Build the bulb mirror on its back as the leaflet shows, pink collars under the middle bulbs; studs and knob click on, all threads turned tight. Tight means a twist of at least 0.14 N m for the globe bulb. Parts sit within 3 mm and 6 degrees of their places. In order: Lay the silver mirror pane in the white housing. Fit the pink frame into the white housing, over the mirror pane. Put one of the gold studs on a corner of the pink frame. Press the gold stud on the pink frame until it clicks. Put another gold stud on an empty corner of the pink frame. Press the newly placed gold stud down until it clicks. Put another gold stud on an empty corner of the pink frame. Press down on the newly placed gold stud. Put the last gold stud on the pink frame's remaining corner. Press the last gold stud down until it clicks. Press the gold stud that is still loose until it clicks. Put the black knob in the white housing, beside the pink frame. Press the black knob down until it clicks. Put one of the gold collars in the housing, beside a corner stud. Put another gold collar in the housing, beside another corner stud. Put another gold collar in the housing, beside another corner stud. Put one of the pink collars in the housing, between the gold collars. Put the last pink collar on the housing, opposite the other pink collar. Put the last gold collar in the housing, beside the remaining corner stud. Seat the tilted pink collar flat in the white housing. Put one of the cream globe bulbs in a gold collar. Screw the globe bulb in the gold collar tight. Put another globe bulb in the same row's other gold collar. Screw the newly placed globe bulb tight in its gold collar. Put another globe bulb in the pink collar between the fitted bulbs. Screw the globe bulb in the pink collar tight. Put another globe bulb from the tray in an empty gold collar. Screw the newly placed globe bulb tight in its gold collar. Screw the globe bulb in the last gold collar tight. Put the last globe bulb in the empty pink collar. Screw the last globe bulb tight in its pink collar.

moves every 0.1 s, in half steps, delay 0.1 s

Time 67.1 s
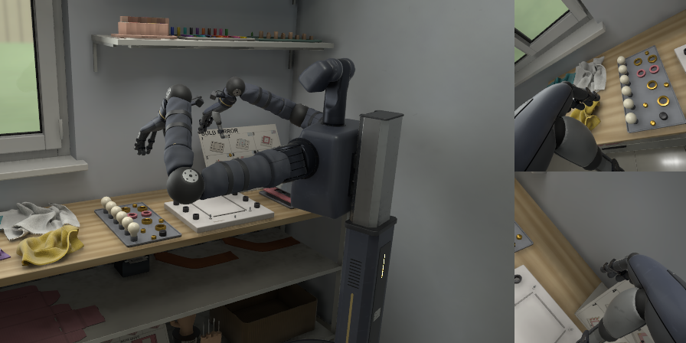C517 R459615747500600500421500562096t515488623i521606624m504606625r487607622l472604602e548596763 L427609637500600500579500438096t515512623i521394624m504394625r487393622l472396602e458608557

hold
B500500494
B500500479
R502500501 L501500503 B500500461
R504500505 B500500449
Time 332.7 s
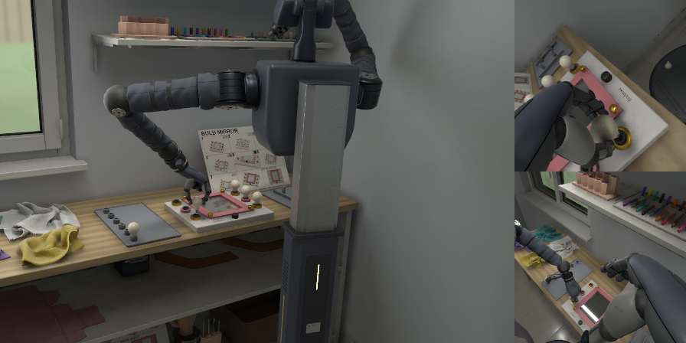C517 R525516703474587458415500553096t515488623i521606624m504606625r487607622l472604602e601535744 L451667692500600500407500464030t515476624i524430625m506431625r490457556l478458551e398568633

Lt501486497
L498502499t501488497i499506498m500508497
L495506497m500507497
L494508499t501488498m500507498
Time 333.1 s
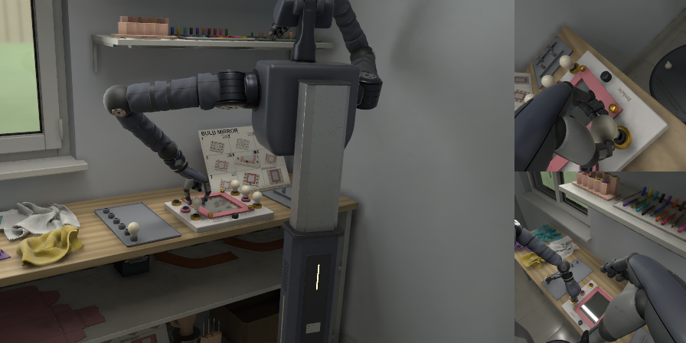C517 R525516703474587458415500553096t515488623i521606624m504606625r487607622l472604602e601535744 L451667692500600500407500464030t515476624i524430625m506431625r490457556l478458551e398568633

L499510502t501484497i499507499m500508498
L502512504t501480495i499509498m500510497
L501512503
L497510501t501484496i499508498m499509497
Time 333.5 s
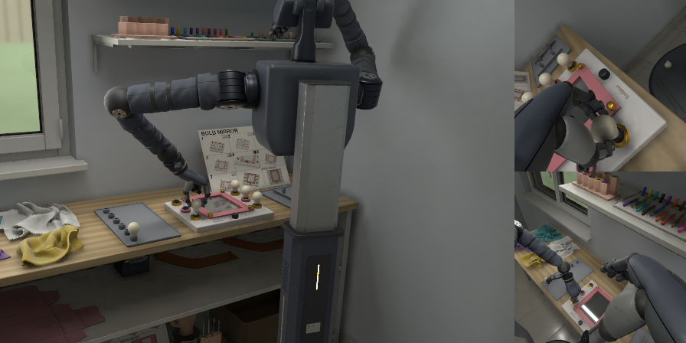C517 R525516703474587458415500553096t515488623i521606624m504606625r487607622l472604602e601535744 L451669692500600500407500464030t515476624i524431625m507431625r490457556l478458551e399569634

Lt501486497i499506499m499508498
Lt501488497m500507498
Li499505499
Lt501490498
L501500498500526500500t501491498i499505499m500506498
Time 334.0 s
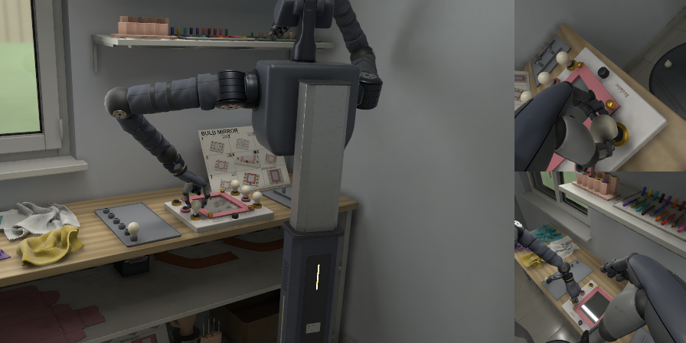C517 R525516703474587458415500553096t515488623i521606624m504606625r487607622l472604602e601535744 L450670692500600500407500464030t515476624i524430625m506431625r490457556l478458551e399570634

L501500498500572500500e505510550
L501502498500602500500
L501500498500612500500t501489498m500507498
L501500498499612502500t501487498i499506499e523516592
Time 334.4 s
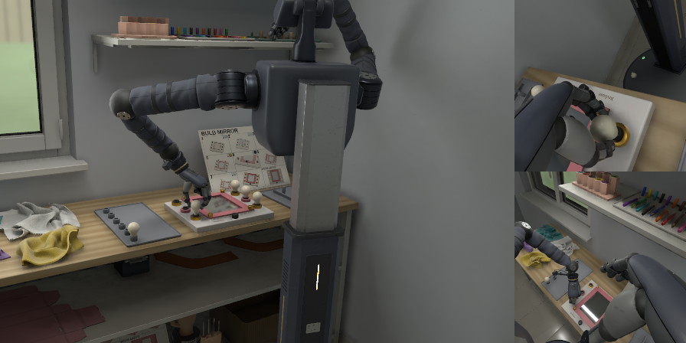C517 R525516703474587458415500553096t515488623i521606624m504606625r487607622l472604602e601535744 L450671692500600501400500509030t515476624i524430625m506431625r490457556l478458551e400572644

L501500498499612502500t501486497m500508498
L498500499499612502500m500507498e532502590
L498500499499612502500t500488497i499505499m500506498
L498500499499612502500t500490498i499503499m500505498e536496576
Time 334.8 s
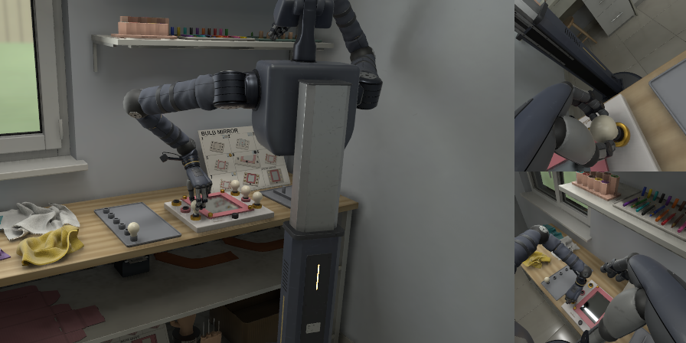C517 R525516703474587458415500553096t515488623i521606624m504606625r487607622l472604602e601535744 L451671692501600501441500581030t515476624i524431625m506432625r490457556l478458551e406574663

L498500499499612502500t501492498m500505498
L500500500499612502500i500503499m500504498
L501500498499612502500t501490498i500504499m500506498e531492549
L500500500500590500500t500494499i500502500m500503499
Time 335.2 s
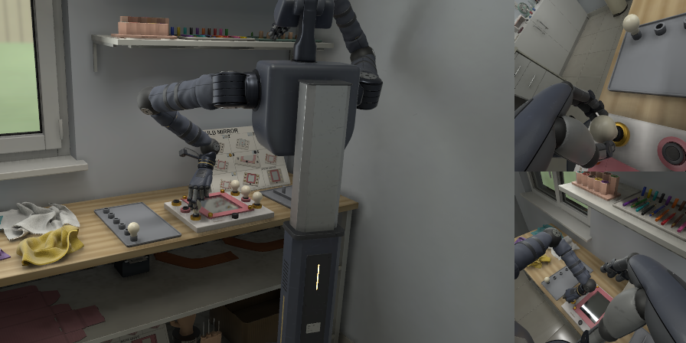C517 R525516703474587458415500553096t515488623i521606624m504606625r487607622l472604602e601535744 L451671692500600500534500594031t515477624i524431625m506431625r490457556l478458551e413574677

L500500500500554500500t499500500i499500500m500500501
L500500500500500500500t499501500i499498500m500498500
L498500499500438500500t500503500i500497500m500497500e485502479
L498500499500398500500t500504500i500496500m500496500
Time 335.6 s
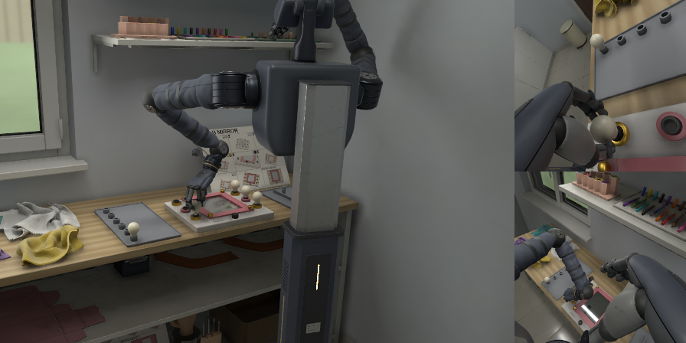C517 R525516703474587458415500553096t515488623i521606624m504606625r487607622l472604602e601535744 L451671692500600500554500584034t514478624i523429625m506430625r490457556l478458551e416573682

L500500500500386500500m500496500
L500500500501386498500m500497500r500501502l500501501e466504441
L500500500501386498500t501501500m500498500l501502503
L500500500501388498500r500502506l501502506
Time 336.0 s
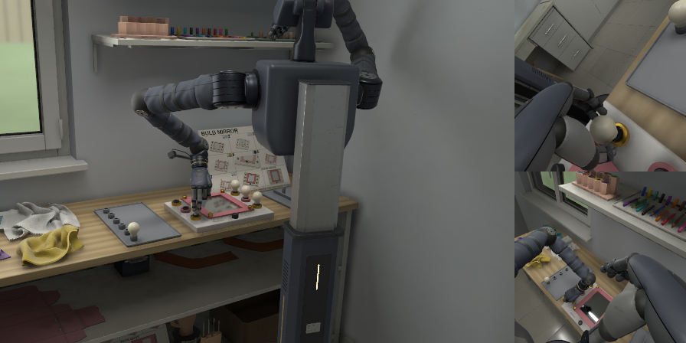C517 R525516703474587458415500553096t515488623i521606624m504606625r487607622l472604602e601535744 L450671692500600500473500596041t514482624i523426625m506425625r490458557l478459552e410575672

L499500497501388498500i500499500r500501504l500500504e464494417
L499500497500386500500l500500502
L500500500500386500500r500500502l500500502
L501500498501388498500t500495500i501504500m500505500r500500504l501501503e478484406
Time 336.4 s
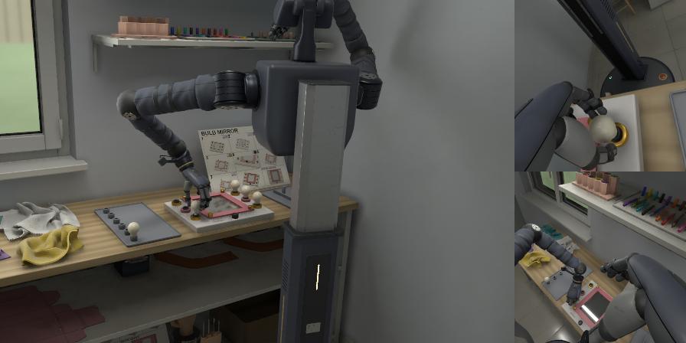C517 R525516703474587458415500553096t515488623i521606624m504606625r487607622l472604602e601535744 L450671692500600499409500542042t515482624i523425625m506425625r490459562l478460556e403574654

L501498498503388499500
L501498498503408499500t500495500i500505500m500505500
L501498498501444498500t500499500i499500500m500501500
L502498501500498500500t501492498i499503499m500505498r500500499l500500499
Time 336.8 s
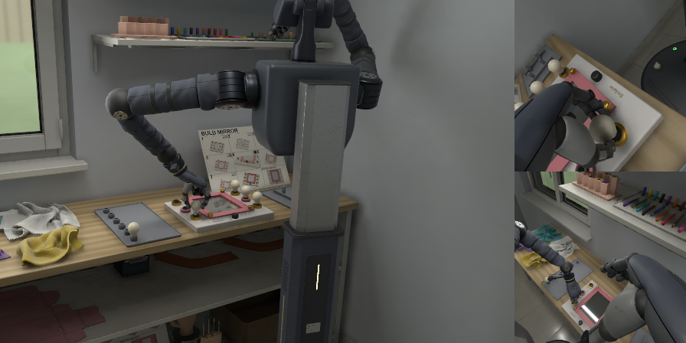C517 R525516703474587458415500553096t515488623i521606624m504606625r487607622l472604602e601535744 L450671692500600500404500471033t515477624i524429625m506429626r490459565l479461559e399571636

L501500503502562501500t502481495i499509498m500510496r500500497l500500497e505510545
L501502503500602500500t502477493i499512497m500512495
L501500503500612500500t501476493m500512496r500500497l501499497e517516588
L502498501500614500500t501474492i499512497m500513496r500500497l501499498
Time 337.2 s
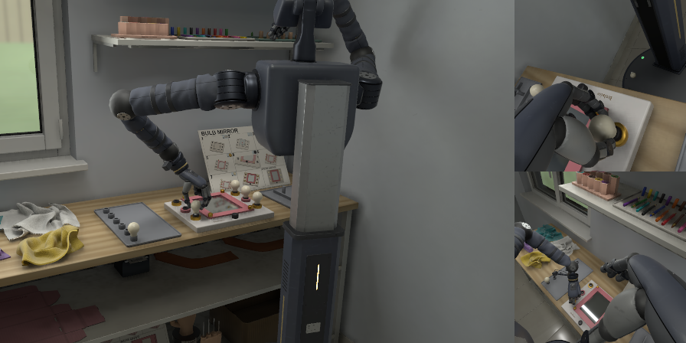C517 R524516703474587458415500553096t515488623i521606624m504606625r487607622l472604602e601535744 L450671692500600500402500519029t517474624i523431625m506430625r490459563l479461557e400573643

L503498499500614500500t501472490i499513497m500514495l501499498e528510592
L503498499500614500500t500473491r500500497l500500498
L503498499499614502500t500477492i498510497m500511496l500500498e535502585
L503498499499614502500t499480494i498507498m500509497r500499497l500500498
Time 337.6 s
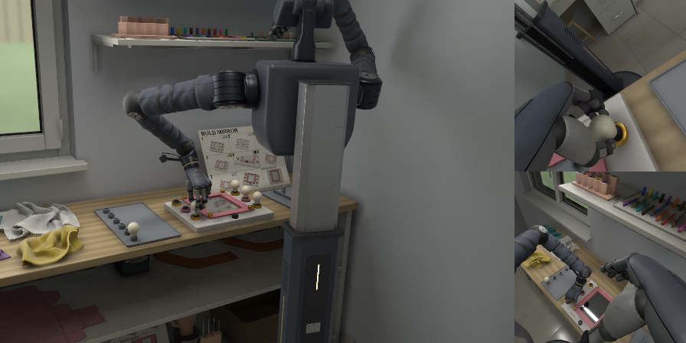C517 R524516703474587458415500553096t515488623i521606624m504606625r487607622l472604602e601535744 L450671692501600501449500586028t516474624i524432625m506431625r490459559l479460554e405575662

L501498498499616502500t499484496i499505499m500507498l500499498e537496570
L502498497499616502500t499487497i499505499m500506498
L502498497499614502500t499488497i499504499r499499499l500499499e535490554
L502498497499594502500t500494499i500502500m500503499
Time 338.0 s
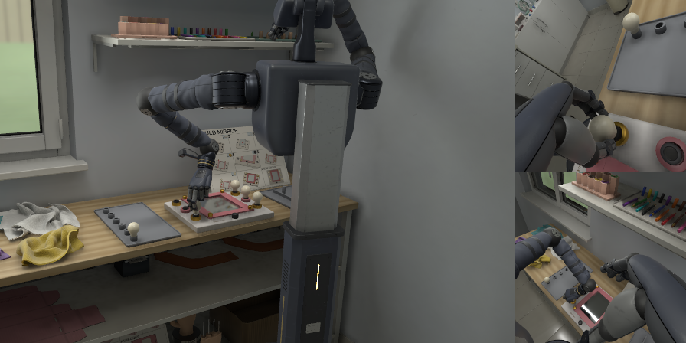C517 R525516703474587458415500553096t515488623i521606624m504606625r487607622l472604602e601535744 L450671692500600500533499595030t516475624i524431625m506430625r490459557l478459552e413574677

L501498498500558500500t500499500i501500500m500501500r500500501l500501501
L501498498500502500500t500501500i500499500m500499500r501501501l500501501
L499500497500438500500t500502500i500497500m500497500
L499500497498400499500t500503500i499496500m500496500e473508460
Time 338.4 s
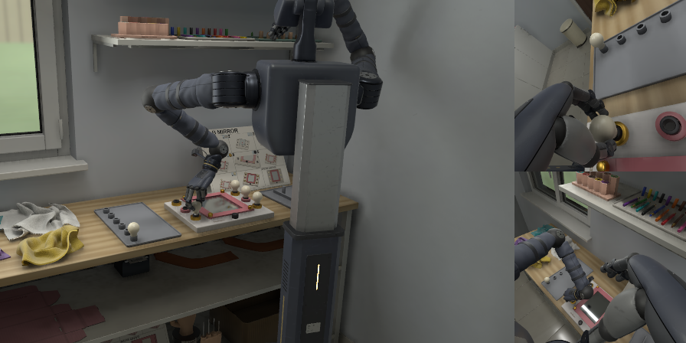C517 R525516703474587458415500553096t515488623i521606624m504606625r487607622l472604602e601535744 L451671692500600500559500581032t516477624i524430625m506429625r490459557l478459552e416573682

L498500499498388499500t500503500
L500500500500386500500i500499500
L500500500500388500500t500502500r500501502l501501502e464498433
L498500499500388500500t499502500i500499500r499501504l501502503
